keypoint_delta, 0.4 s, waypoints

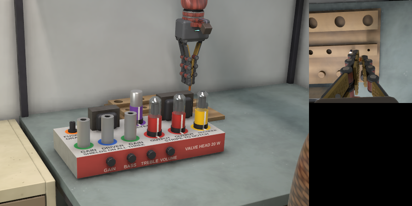R 119 404 1464, -1 100 0, 89 1 46, 5. Base. Camera 505, 1 32 95, 100 -3 0

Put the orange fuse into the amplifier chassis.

R402472391505499503497499498 B500500500
